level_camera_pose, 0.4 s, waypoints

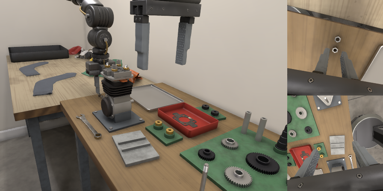R 37 73 357, 0 100 0, -84 0 -54, 76. L -165 298 796, 0 100 0, 84 0 54, 26. Base. Camera 339, 1 37 93, 100 -3 0
R509518339500600500416500446076 L459574449500600500584500554026 B500500500

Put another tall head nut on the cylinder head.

L459581449500600500583500556026
